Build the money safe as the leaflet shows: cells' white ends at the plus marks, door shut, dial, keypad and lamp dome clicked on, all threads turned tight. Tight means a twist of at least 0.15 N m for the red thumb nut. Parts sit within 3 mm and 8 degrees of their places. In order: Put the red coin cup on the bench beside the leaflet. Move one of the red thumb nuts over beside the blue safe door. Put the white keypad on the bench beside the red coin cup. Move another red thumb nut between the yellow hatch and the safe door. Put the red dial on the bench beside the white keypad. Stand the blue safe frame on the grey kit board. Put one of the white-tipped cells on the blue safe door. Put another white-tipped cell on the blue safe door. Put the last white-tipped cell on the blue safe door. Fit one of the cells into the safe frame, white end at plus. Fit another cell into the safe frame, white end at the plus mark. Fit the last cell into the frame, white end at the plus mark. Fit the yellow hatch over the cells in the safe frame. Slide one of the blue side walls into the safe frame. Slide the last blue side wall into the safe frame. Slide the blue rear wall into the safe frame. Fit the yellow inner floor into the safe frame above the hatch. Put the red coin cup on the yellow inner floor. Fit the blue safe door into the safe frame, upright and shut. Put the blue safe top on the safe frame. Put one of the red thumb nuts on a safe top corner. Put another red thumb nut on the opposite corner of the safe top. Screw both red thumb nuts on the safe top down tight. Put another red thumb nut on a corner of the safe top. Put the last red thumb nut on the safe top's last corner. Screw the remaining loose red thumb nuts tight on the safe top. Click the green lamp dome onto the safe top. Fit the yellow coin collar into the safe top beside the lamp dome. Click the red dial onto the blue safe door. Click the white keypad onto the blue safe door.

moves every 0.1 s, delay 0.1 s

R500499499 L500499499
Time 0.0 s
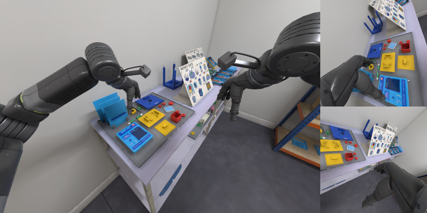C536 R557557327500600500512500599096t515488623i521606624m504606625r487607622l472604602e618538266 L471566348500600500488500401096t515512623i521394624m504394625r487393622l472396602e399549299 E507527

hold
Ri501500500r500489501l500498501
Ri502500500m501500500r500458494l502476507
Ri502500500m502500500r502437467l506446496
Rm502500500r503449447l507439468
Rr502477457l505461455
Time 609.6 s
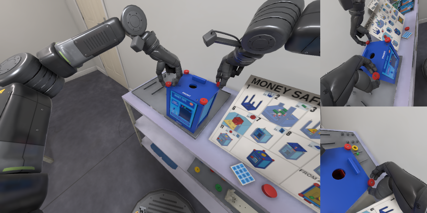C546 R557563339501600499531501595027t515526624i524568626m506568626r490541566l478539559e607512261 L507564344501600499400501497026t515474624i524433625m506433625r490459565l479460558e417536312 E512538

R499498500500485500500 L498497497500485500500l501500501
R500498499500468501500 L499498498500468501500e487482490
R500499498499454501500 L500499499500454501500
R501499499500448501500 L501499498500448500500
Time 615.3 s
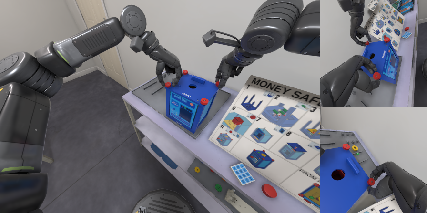C546 R557562340501600499532501595026t515526624i524567626m506567625r490540566l479539559e607512261 L507562344501600499400501497026t515474624i524432625m506432625r490459566l478461559e416535311 E512538

R509472466504494499500e520495469 L488497528500479501500t500502500i500499500m500499500e496492496
R515479452506492499500t500496500i500503500m500503500e531501456 L482516542500470501500t500501500e492499497
R516482445507491500500t500499500i500501500m500501500e534508451 L480523548501467500500t500501500i500499500e493502498
R517485442507490500500t500495500i500505500m500505500e535516448 L478528551501465500500i500499500m500499500e496504499
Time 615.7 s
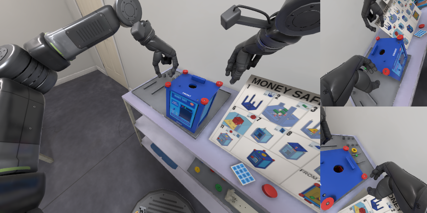C546 R560550329502600504525496597031t515524624i524569626m506570625r490540566l479539559e613509250 L503559353500600499403500474029t515475624i524432625m506432625r490459566l478461559e415531310 E512538

R517485442506490500500e532521448 L478528551501465501500e501503501
R517485442506490499500m500503500e530529450 L478528551501465501500e506503503
R517485442506490499500t500499500e527537454 L479528550501466500500e511503505
R517485442506489499500e525544456 L481525545501469500500
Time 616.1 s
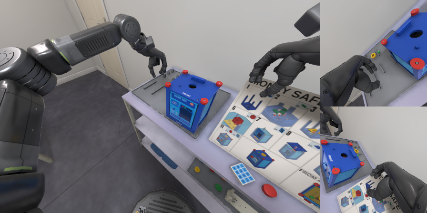C546 R567544308501599514513486598040t515520624i524574626m506574625r490540566l479539559e626517230 L494570373500600499425499434030t515476624i524431625m506431625r490459566l478461559e415532311 E512538

R518485442506490500500e519545457 L484520537501474501500
R516487448505491500500e513541464 L490513524501482501500
R513489457505493499500e508533469 L494507513501490500500
R508492471503495499500 L497503505501496500500
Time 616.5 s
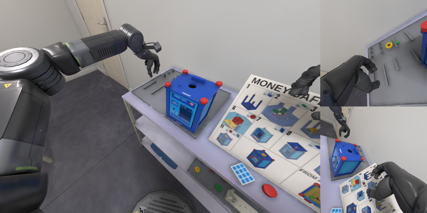C546 R573539286499597523500477597040t515519624i524574626m506574625r490540566l479539559e633534214 L488578389499600499453499412030t515476624i524431625m506431625r490459566l478461559e420533313 E512538

R503495483501497500500
R500497493
hold
hold
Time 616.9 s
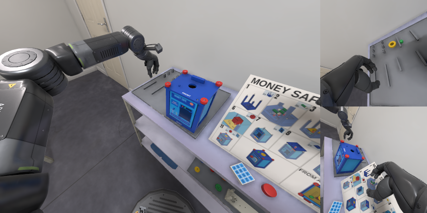C546 R576537279498596526495474596040t515519624i524574626m506574625r490540566l479539559e634540208 L488579390500600500456500410030t515476624i524431625m506431625r490459566l478461559e421534313 E512538

hold
hold
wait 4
B500501498
B502506489
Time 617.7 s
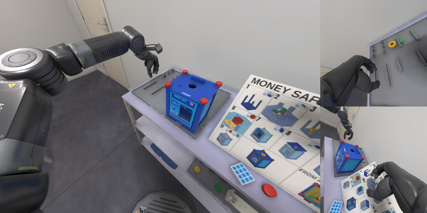C546 R576537279498597526495474596040t515519624i524574626m506574625r490540566l479539559e634540208 L488579390499600500456500410030t515476624i524431625m506431625r490459566l478461559e421534313 E512538

R498499499 B506514476
L497499500 B510523461
B513530449
B516536440
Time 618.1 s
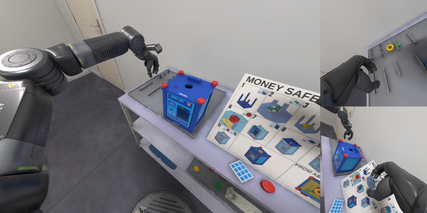C546 R575537279498597526495474596040t515519624i524574626m506574625r490540566l479539559e633539209 L487579390499600500456500410030t515476624i524431625m506431625r490459566l478461559e419534314 E512538

B519540432
B520542427
B520542426
B520542428
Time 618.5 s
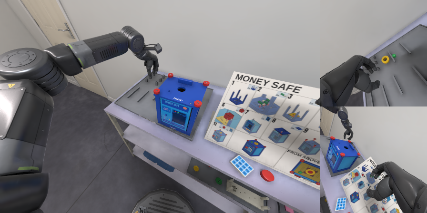C546 R576537279498597526495474596040t515519624i524574626m506574625r490540566l479539559e635539208 L487579390500600500456500410030t515476624i524431625m506431625r490459566l478461559e421534313 E512538

B518539433
B516535440
B513529450
B509522462
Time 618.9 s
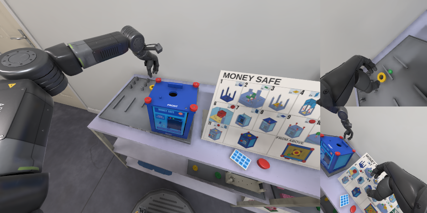C546 R576537279498597526495474596040t515519624i524574626m506574625r490540566l479539559e635540208 L488579390500600500456500410030t515476624i524431625m506431625r490459566l478461559e421533313 E512538

B506514476
B503505490
hold
hold
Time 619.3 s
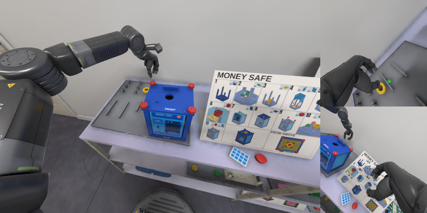C546 R576537278498597526495474596040t515519624i524574626m506574625r490540566l479539559e635540207 L488579390500600500456500410030t515476624i524431625m506431625r490459566l478461559e421533313 E512538

hold
hold
hold
L500514499
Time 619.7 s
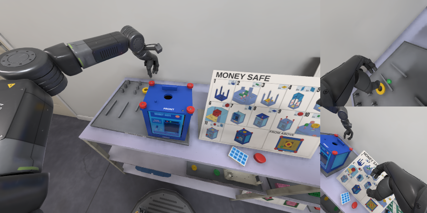C546 R576537279498597526495474596040t515519624i524574626m506574625r490540566l479539559e634540208 L487579390499600500456500410030t515476624i524431625m506431625r490459566l478461559e420533313 E512538

L501529499
L501539499
L500538500
L500535499500500499500e500515503
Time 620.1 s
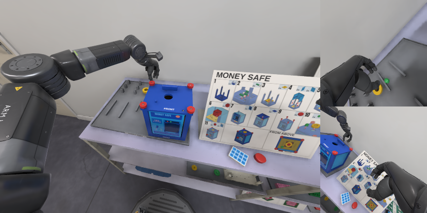C546 R576537279498597526495474596040t515519624i524574626m506574625r490540566l479539559e634540208 L488588390499600500456500410030t515476624i524431625m506431625r490459566l478461559e420538314 E512538

L500531499e500513502
L500521499e500509501
L500511499e501504501
hold
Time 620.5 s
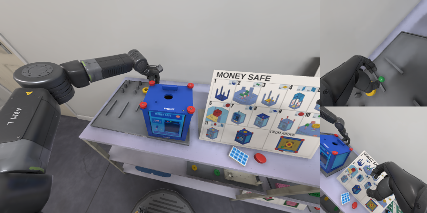C546 R576537279498597526495474596040t515519624i524574626m506574625r490540566l479539559e634540208 L488601390500600500456500410030t515476624i524431625m506431625r490459566l478461559e420543315 E512538

hold
hold
L499499499
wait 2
L498511499
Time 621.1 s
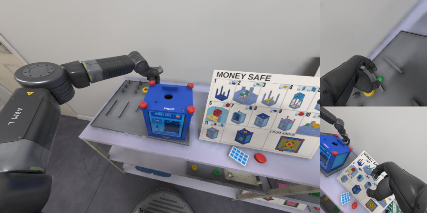C546 R576537278498597526495474596040t515519624i524574626m506574625r490540566l479539559e634539208 L488602390500600500456500410030t515476624i524431625m506431625r490459566l478461559e420543315 E512538

L498522499500501500500
L498527499
L499520500
L500511499500501500500
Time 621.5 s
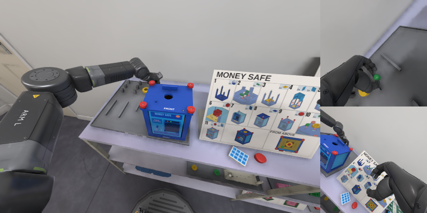C546 R576537279498597526495474596040t515519624i524574626m506574625r490540566l479539559e634539208 L488609390500600500455500410030t515476624i524431625m506431625r490459566l478461559e420546315 E512538

hold
hold
Lt500497500i500502500m500502500
Lt500495500i500504500m500504500
Li500504500m500504500
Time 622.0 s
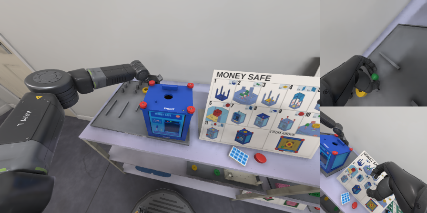C546 R576537278498597526495474596040t515519624i524574626m506574625r490540566l479539559e634539208 L488612390500600500455500411029t515475624i524431625m506431625r490459566l478461559e420548315 E512538

Lt500496500i500504500m500504500
Lt500496500i500505500m500504500
Lm500504500
Lt500501500i500505500m501500500
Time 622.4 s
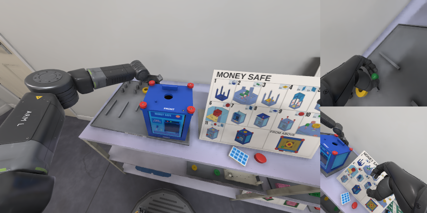C546 R576537278498597526495474596040t515519624i524574626m506574625r490540566l479539559e634539208 L488612390500600500455500411019t515470624i524436625m506436625r490459566l478461559e420548315 E512538

Li500505500m500499500
Li500505500
Li500505500
Lt500497500i499501500m500501500
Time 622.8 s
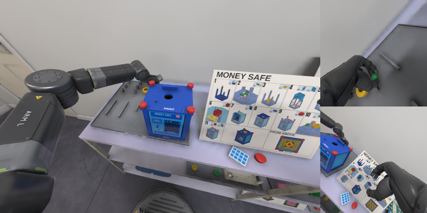C546 R576537278498597526495474596040t515519624i524574626m506574625r490540566l479539559e634539208 L488611390500600500455500411017t515471624i524442626m506435626r490459566l478461559e420548315 E512538

Lt501492499i499502499m500504499r500500499l500500499
Lt501492498r500500497l501500497
Lt501492498i499505498m500504499
L499498500t500492497i499506498m500505498r500500497l501499497
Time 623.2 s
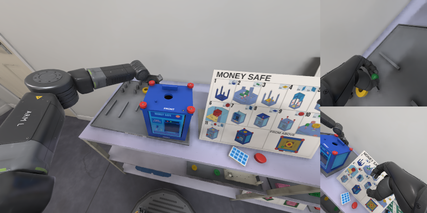C546 R576537278498597526495474596040t515519624i524574626m506574625r490540566l479539559e634539208 L488611390500600500455500411015t515469625i524442626m506437625r490459565l479461558e420548315 E512538

L499496500t500490498r500500497l501499498
L499491499t501490497i499506498m500505498l500500498
L500480499r500500497l500500498
L500471499l500500498
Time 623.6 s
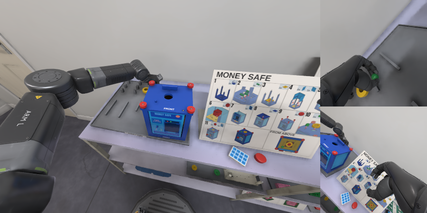C546 R576537278498597526495474596040t515519624i524574626m506574625r490540566l479539559e634539208 L488610390500600500455500411014t515469624i524443625m506437625r490460561l479460555e420547315 E512538

L501467498r500499497l500499498e500484498
L501470498e501484498
L501479499
L500489500r500499498l500499499
